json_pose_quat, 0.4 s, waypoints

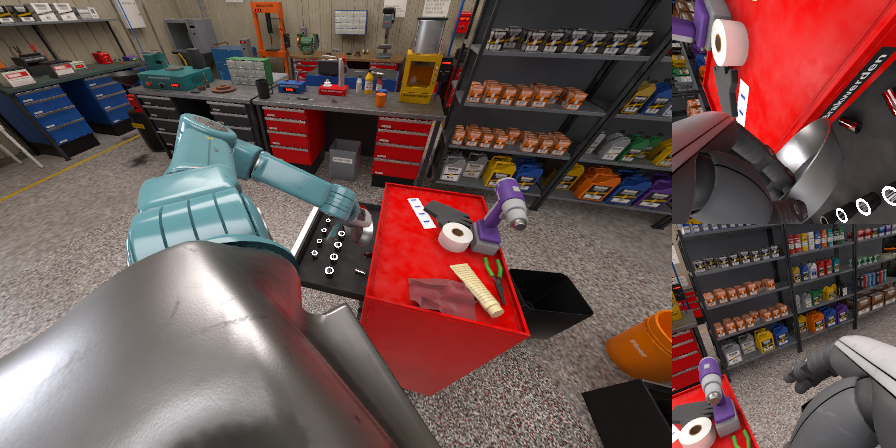R 486 -89 410, 5 77 -64, 100 -4 3, 96, tips 15 -12 123, 21 106 124, 4 106 125. L 352 496 122, 2 67 -74, -91 32 27, 0, tips 16 -40 123, 20 -52 124, 5 -56 125. Camera 57 71 622, 36 62 -70, 86 -50 0
{"right": {"position": [0.486, -0.089, 0.410], "rotation": [0.284, -0.650, -0.630, -0.316], "gripper": 0.096, "thumb": [0.015, -0.012, 0.123], "index": [0.021, 0.106, 0.124], "middle": [0.004, 0.106, 0.125]}, "left": {"position": [0.352, 0.496, 0.122], "rotation": [0.199, -0.501, 0.788, 0.298], "gripper": 0.000, "thumb": [0.016, -0.040, 0.123], "index": [0.020, -0.052, 0.124], "middle": [0.005, -0.056, 0.125]}}

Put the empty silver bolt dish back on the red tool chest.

{"left": {"position": [0.392, 0.445, 0.120], "rotation": [0.227, -0.619, 0.746, 0.092], "thumb": [0.017, -0.055, 0.117], "index": [0.020, -0.043, 0.119], "middle": [0.005, -0.048, 0.121]}}
